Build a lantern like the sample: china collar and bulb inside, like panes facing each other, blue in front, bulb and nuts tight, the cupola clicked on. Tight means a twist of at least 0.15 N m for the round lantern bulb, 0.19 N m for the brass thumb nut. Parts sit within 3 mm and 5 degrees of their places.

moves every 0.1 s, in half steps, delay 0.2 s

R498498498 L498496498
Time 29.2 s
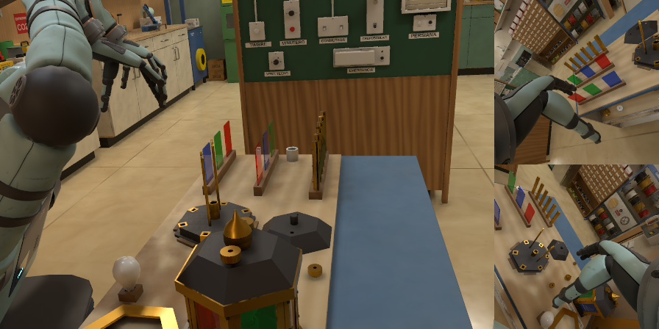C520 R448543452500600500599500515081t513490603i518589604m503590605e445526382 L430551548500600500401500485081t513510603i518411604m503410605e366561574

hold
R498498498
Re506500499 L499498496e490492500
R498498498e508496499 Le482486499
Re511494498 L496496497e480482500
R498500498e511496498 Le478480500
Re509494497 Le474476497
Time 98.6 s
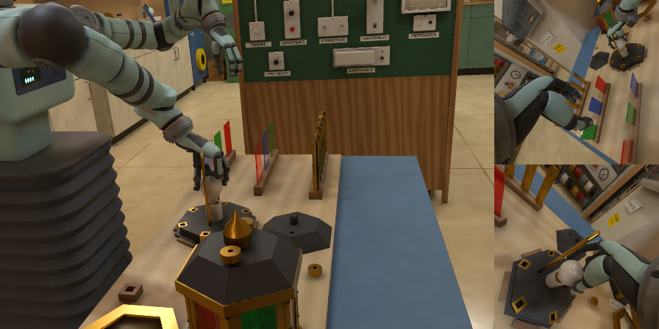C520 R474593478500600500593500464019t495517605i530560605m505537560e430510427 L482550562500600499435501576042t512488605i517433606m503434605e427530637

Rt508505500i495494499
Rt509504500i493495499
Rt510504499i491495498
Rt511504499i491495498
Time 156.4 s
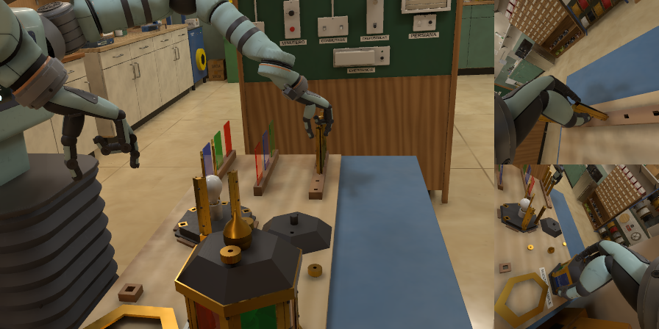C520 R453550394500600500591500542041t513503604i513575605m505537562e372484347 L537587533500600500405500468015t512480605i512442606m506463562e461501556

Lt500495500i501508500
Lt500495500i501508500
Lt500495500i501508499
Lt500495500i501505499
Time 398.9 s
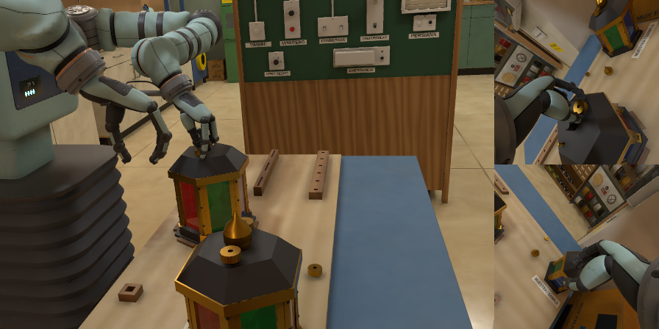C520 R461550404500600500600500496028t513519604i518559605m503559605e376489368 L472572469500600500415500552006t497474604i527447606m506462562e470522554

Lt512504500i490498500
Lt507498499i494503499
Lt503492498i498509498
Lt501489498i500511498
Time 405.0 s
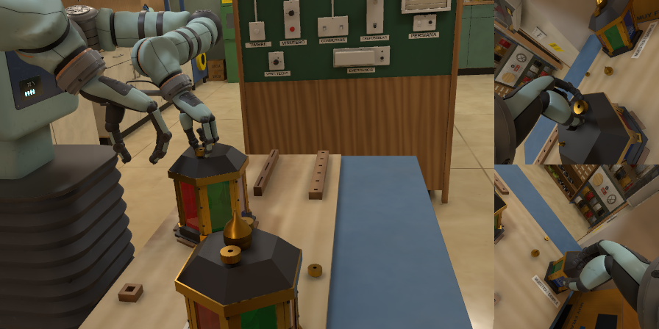C520 R461550404500600500600500496028t513519604i518559605m503559605e376489368 L472572469500600500415500552015t504479605i519441606m506462562e470522554

Lt502490498i500511498
Lt499491498
Li502508498
Lt498492498i503508498
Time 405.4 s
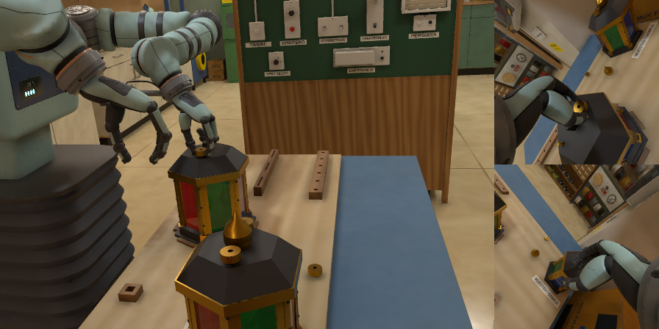C520 R461550404500600500600500496028t513519604i518559605m503559605e376489368 L472572469500600500415500552011t511477604i512445605m506462562e470522554

Lt497491498i504509498
Lt496491498i504509498
Lt496490499i505510498
Lt497489499i504510498
Lt498488499i503511498
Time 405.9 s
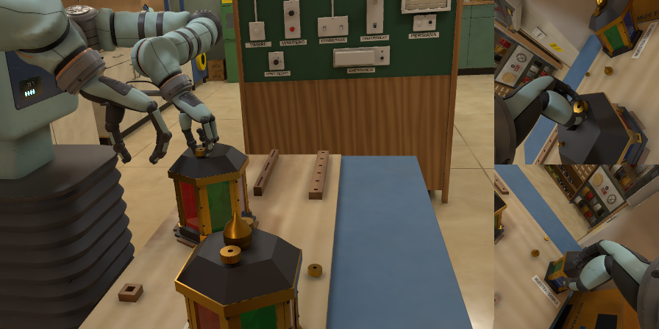C520 R461550404500600500600500496028t513519604i518559605m503559605e376489368 L472572469500600500415500552010t508476604i517445605m506462562e470522554

Lt499489499
Lt496498500i502502500
Lt495501500i504498500
Lt496503500i504497500
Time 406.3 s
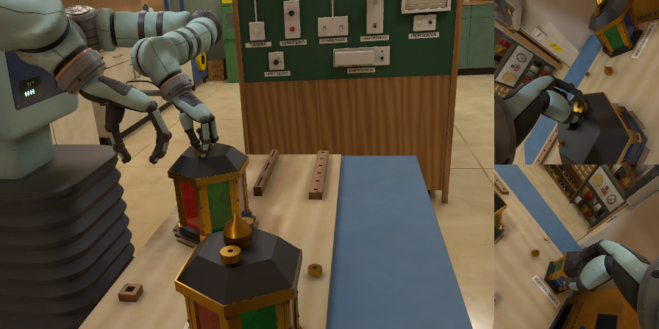C520 R461550404500600500600500496028t513519604i518559605m503559605e376489368 L472572469500600500415500552004t501472604i524449606m506462562e470522554

Lt500504500i501495500
Lt507507500i494493500
Lt512508500i488493500
Lt514507500i487495500
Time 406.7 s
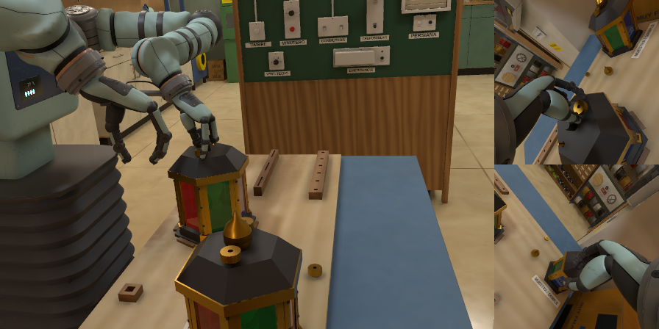C520 R461550404500600500600500496028t513519604i518559605m503559605e376489368 L472572469500600500415500552007t497474605i528447606m506462562e470522554

Lt510501499i491500499
L498500502t505495499i496506499
Lt502490498i499511499
Lt499490499i501511499
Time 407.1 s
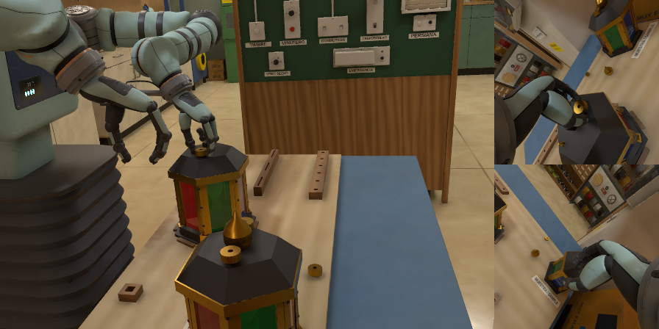C520 R461550404500600500600500496028t513519604i518559605m503559605e376489368 L472572469500600500415500552017t511481604i514440606m506462562e470522554

Lt499492499
Lt499492498i503509498
Lt498491498i504509498
Lt496491498i504509498
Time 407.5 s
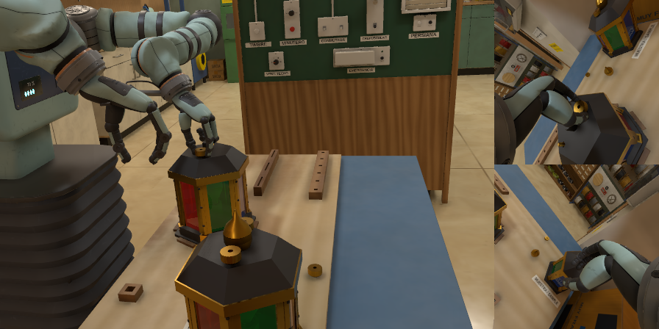C520 R461550404500600500600500496028t513519604i518559605m503559605e376489368 L472572469500600500415500552011t511477604i513445606m506462562e470522554

Lt495490498i504510497
Lt496489498i504510497
Lt497488499i503511498
Lt499488499i502510498
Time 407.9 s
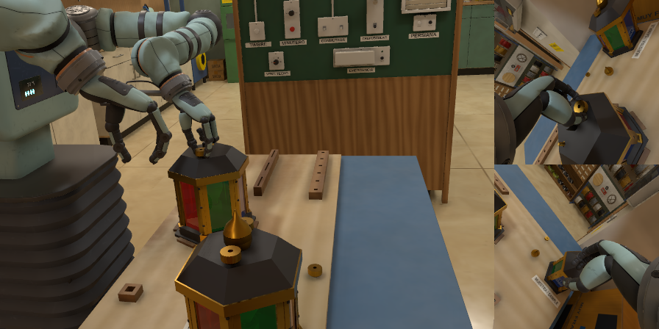C520 R461550404500600500600500496028t513519604i518559605m503559605e376489368 L472572469500600500415500552009t507476604i517446606m506462562e470522554

Lt496497500i503502500
Lt496500500i504500500
Lt495502500i505498500
Lt497503500i502497500
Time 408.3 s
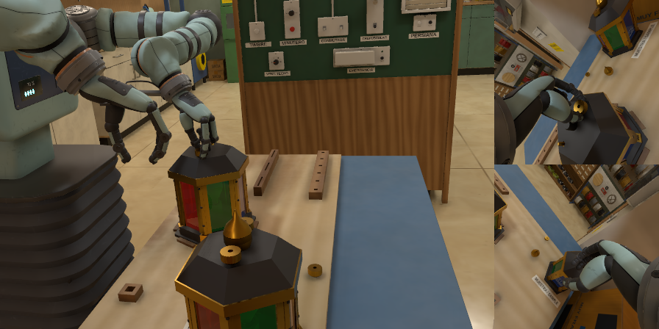C520 R461550404500600500600500496028t513519604i518559605m503559605e376489368 L472572469500600500415500552004t501472605i524449606m506462562e470522554

Lt503506500i496494500
Lt510508500i490493500
Lt514508500i487494500
Lt513505500i490498500
